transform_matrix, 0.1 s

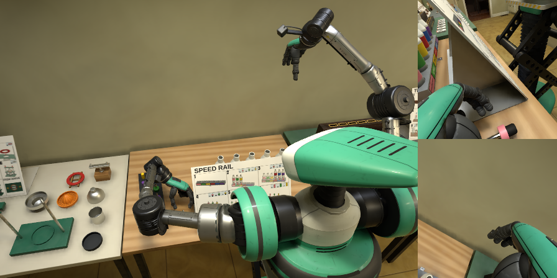R 497 -58 606, 0 0 -100, 100 -9 0, 96, tips 15 -12 123, 21 106 124, 4 106 125, -13 107 122, -28 104 102. L 354 386 68, -47 1 -88, 2 100 0, 48, tips 15 -16 124, 24 -78 125, 6 -78 125, -10 -40 66, -22 -39 59. Base. Camera -334 378 1049, 74 -12 -66, -16 -99 0
right matrix: 0.087 0.996 -0.004 0.497 0.996 -0.087 -0.002 -0.058 -0.002 -0.004 -1.000 0.606; gripper: 0.096; thumb: 0.015 -0.012 0.123; index: 0.021 0.106 0.124; middle: 0.004 0.106 0.125; ring: -0.013 0.107 0.122; little: -0.028 0.104 0.102
left matrix: -0.883 0.021 -0.469 0.354 0.019 1.000 0.008 0.386 0.469 -0.002 -0.883 0.068; gripper: 0.048; thumb: 0.015 -0.016 0.124; index: 0.024 -0.078 0.125; middle: 0.006 -0.078 0.125; ring: -0.010 -0.040 0.066; little: -0.022 -0.039 0.059
base: 0.000 0.000 0.000

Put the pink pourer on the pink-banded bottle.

right matrix: 0.087 0.996 -0.004 0.496 0.996 -0.087 -0.002 -0.058 -0.002 -0.004 -1.000 0.606
left matrix: -0.883 -0.001 -0.469 0.350 0.000 1.000 -0.002 0.388 0.469 -0.002 -0.883 0.057; little: -0.021 -0.039 0.059
